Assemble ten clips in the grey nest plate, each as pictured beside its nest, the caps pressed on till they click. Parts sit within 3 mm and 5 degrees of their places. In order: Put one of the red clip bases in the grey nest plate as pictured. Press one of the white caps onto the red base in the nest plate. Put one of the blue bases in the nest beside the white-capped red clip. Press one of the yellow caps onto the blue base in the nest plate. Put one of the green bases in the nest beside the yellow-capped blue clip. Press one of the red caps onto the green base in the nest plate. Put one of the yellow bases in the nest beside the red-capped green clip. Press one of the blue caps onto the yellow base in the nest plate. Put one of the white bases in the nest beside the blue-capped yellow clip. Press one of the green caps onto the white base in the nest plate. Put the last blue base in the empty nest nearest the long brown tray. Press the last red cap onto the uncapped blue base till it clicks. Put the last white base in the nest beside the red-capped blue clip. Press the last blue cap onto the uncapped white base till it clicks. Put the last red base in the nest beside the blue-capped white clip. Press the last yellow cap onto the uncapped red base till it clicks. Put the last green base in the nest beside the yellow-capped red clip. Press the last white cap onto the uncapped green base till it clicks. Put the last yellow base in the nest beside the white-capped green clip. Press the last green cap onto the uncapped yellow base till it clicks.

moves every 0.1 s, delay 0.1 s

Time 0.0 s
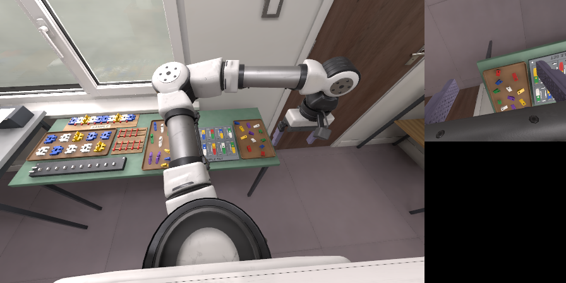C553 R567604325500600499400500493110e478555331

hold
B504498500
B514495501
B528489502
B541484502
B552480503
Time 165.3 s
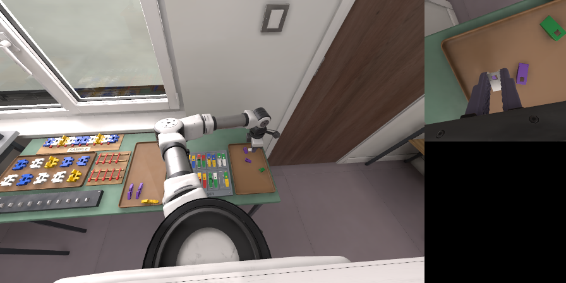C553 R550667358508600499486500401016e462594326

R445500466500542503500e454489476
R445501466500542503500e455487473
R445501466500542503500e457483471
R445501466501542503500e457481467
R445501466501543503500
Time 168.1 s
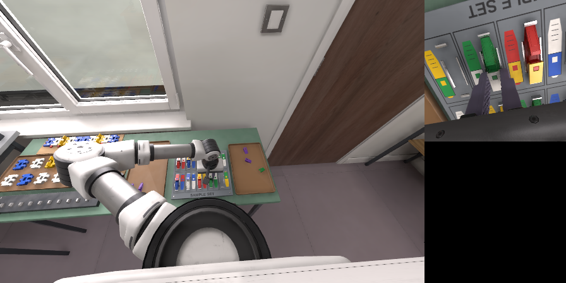C553 R500675326501600500400501492016e423582294

R500515500
R500505500
R500497500
R500495500
hold
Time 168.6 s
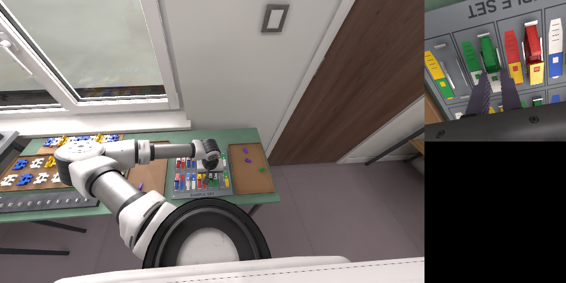C553 R499675325501600499400501492016e423580293

hold
R501499500
hold
R500502500
R500506500
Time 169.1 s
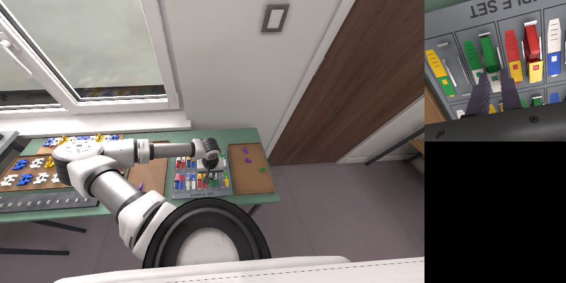C553 R500674326501600499400501492016e423580293

R500507500
hold
R500503500
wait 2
R500503500500500500510
R500503500500500500507
hold
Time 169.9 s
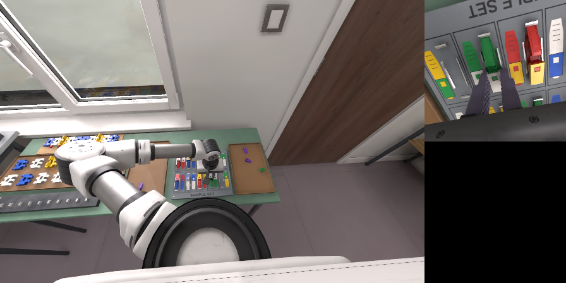C553 R500676326501600499400501493016e423581294

hold
hold
hold
R500496500
R500486500
R496477499500497500500
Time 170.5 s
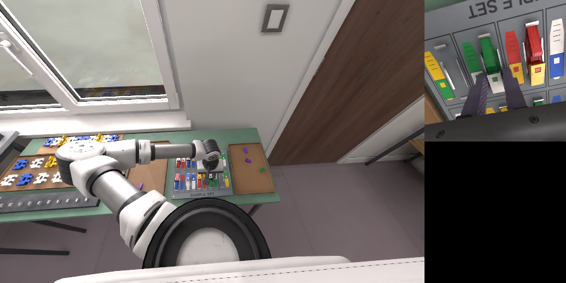C553 R500675325501600499400501492023e423580293

R488473495500493500500e488485481
R473479489500484500500
R456488482500473500500
R444496478501466500500
R440499475501463500500
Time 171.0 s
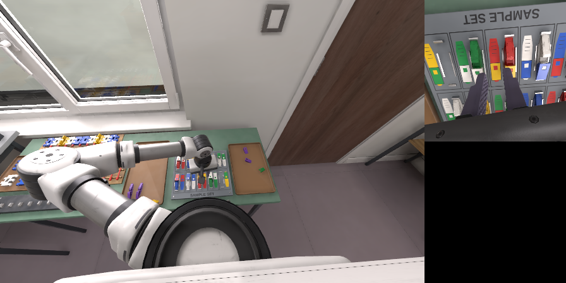C553 R487665320501600499406501465023e414573273

R440500474500463500500e486493426
R440500475500463500500e492493427
R440501475500463501500e498494432
R440500475500463501500
R441500475500463501500
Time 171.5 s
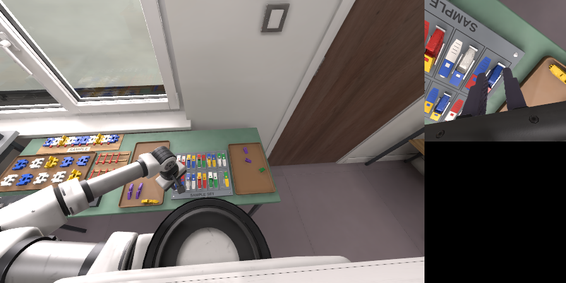C553 R457665308501600500447501415023e411569237

R440500476500463500500
R449500479500468500500
R463500485500477501500e507498472
R480500492500488501500e504501486
R492500497
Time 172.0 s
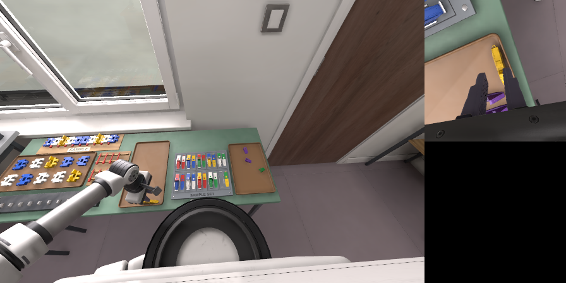C553 R433666298500600500497500400023e415567219

R499500500500499500500
hold
hold
R500500500
hold
R500505499
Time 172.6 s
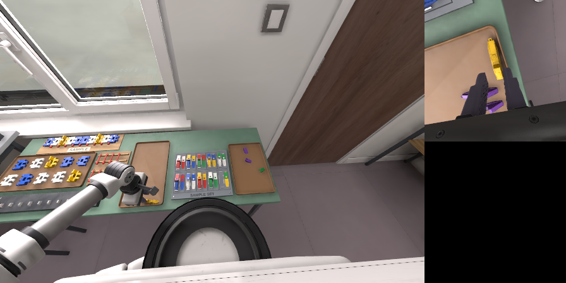C553 R432665298500600500499500400023e415567218

R501513499
R502520499
R501522500
R500519500
R500512500
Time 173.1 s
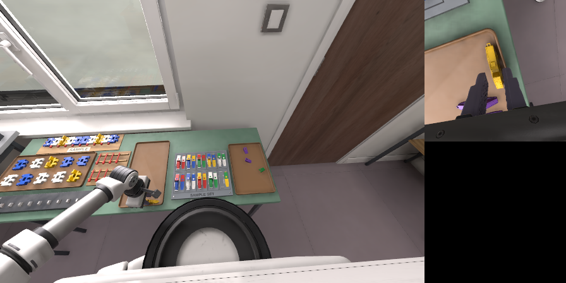C553 R432674297500600500499500400023e414572220

R500506500
hold
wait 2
R500500500500500500477
hold
hold
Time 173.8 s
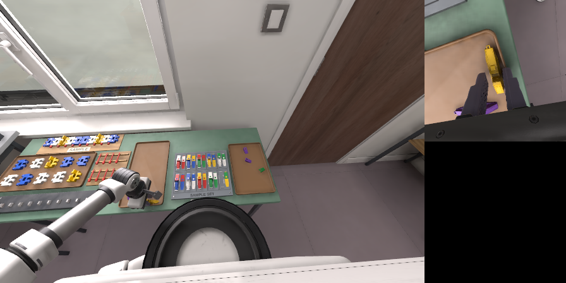C553 R432676297500600501499501400016e414573220

hold
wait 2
R500494500
R500485500
R504479501500497500500
R512478504500493500500
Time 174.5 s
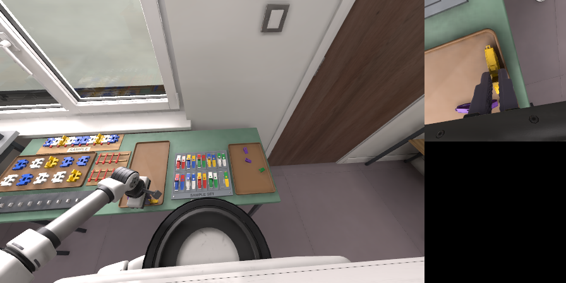C553 R432672297500600501499501400010e414570219

R527484509500485500500e497501507
R544492515500475500500e493515520
R557499518500468500500e491528530
R561501519501465500500
R561502519501464500500
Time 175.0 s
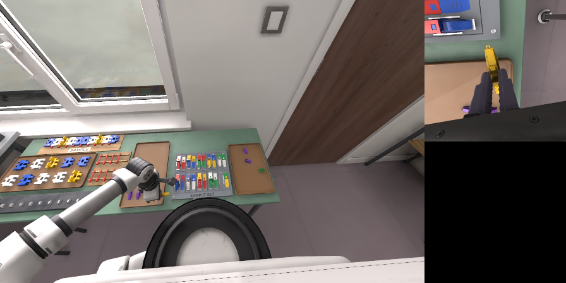C553 R451667303500600500536500407010e411579231

R561500519501464499500
R561500519500464499500
R560500519500464500500e509545558
R561501519501465500500e516547560
R561501519501465500500e523547560
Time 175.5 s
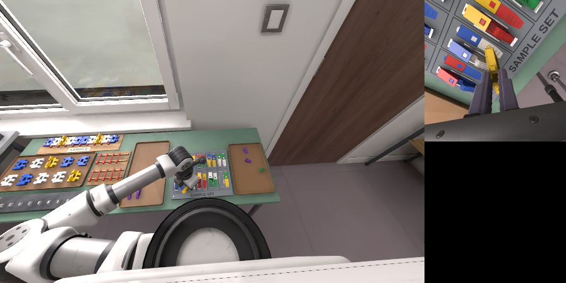C553 R481666313500600500584500445010e414599259

R561500519501464499500e530543559
R561500518501464499500e537542557
R552501516501469500500e535530549
R537502511500478500500e524510539
R520502507500487500500e511496524
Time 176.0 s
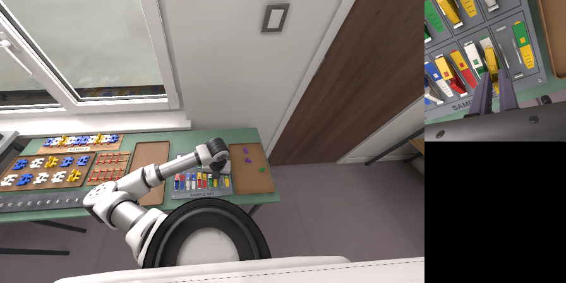C553 R510667322500600500600500499010e429615286

R508501503e503495511
hold
hold
hold
R499506500500500499500
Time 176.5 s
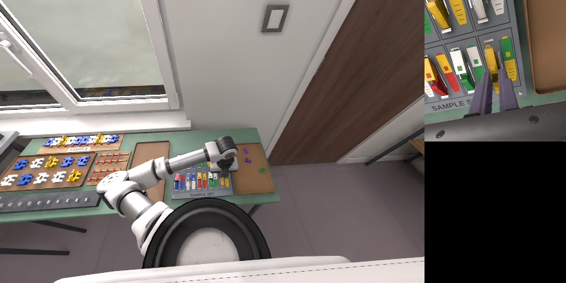C553 R513667323500600500600500507010e430614289

R499512500
R500515500
R500514500
R500511500
R500507500
